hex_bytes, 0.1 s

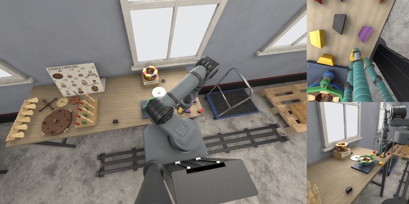R 256 881 370, 0 100 0, 93 0 -37, 40. Base. Camera 940, 0 89 46, 100 0 0

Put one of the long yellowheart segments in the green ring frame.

7DC76175D8028027D1C19800800800
